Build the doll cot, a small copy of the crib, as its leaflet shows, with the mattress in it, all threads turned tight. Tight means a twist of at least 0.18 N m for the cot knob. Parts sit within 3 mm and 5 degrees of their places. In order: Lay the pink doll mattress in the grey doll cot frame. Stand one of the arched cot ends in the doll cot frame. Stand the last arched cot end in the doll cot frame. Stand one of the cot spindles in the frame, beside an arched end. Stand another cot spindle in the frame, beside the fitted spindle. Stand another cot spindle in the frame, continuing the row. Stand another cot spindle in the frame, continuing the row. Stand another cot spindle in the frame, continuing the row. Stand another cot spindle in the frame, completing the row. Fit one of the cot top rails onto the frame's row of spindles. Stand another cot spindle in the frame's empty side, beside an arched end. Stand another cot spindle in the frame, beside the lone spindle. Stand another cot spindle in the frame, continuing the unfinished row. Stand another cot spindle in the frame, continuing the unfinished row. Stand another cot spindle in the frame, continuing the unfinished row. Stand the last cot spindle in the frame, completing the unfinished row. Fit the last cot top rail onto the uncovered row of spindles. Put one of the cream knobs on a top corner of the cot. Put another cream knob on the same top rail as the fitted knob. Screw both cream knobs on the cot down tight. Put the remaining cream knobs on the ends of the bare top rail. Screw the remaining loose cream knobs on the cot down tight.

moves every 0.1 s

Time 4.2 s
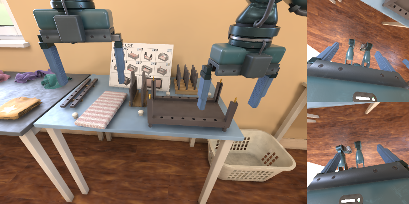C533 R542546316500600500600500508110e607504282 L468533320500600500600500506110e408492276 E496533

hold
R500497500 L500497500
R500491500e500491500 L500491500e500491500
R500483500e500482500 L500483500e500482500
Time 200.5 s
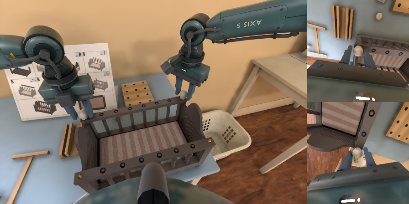C545 R526585342500600500427500568035e585509301 L447585319500600500598500518035e381530282 E500545

R500500500500448500500 L500500501500447500500e499497499
R500500500500448500500e504506501 L500500500501447500500
R500500499500448500500 L500499500501448500500
R499500500500448500500 L500500500500448499500
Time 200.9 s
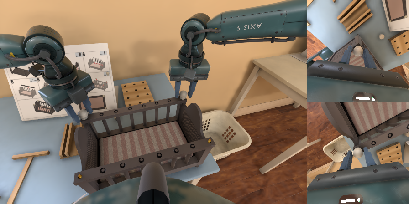C545 R526585342500600500400500498035e587512302 L447585320500600500557500582035e382528282 E500545

R500501500500448500500 L500500500500447499500
R500500500500448499500 L500500500500447500500e500495499
R500500500500447499500 L500500500500447500500
R499500499499447500500e501505501 L500500500501447500500
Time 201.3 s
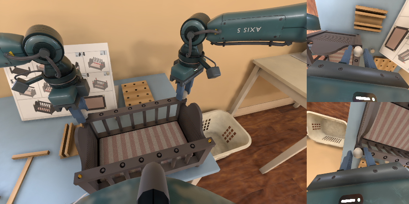C545 R526584342500600501436500423035e588516303 L447585320500600500475500597035e382527282 E500545

R500500500499448500500 L500500500501448500500
R500500500500448500500 L500499500500448500500
R500500500500448500500 L500499500500447500500
R500500500499448500500 L500500500500448500500e501496500
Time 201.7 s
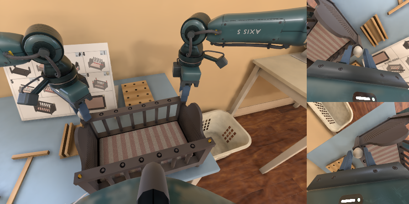C545 R526584342500600500507500400035e589518303 L447585320500600500415500552035e382527282 E500545

R500500500499448500500 L500500500500448500500
R500500500500448500500e502503500 L500500500500448500500
R500500500500448500500 L500500500500447500500
R500500500500447500500 L500500500501447500500
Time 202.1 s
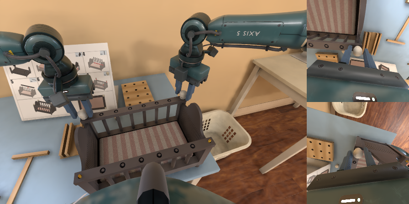C545 R526584342500600500574500433035e589521304 L447585320500600500402500478035e382526282 E500545

R500500500500448500500 L500500500501447500500e500496499
R500499500500448500500 L500500500500447500500
R500500499499448499500 L500499500500448500500
R500500500500447499500e499503501 L500500500500447500500e501496500
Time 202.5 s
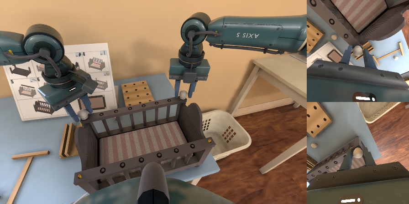C545 R526584342500600500600500493035e590524304 L447585320500600500437500422035e382524282 E500545

R499500500500451500488 L500500500500451500488
R500500500500470500500 L500500500500470499500
R500500500500494500500 L500500500500494500500
R499500500500522500500 L500500499500522500500
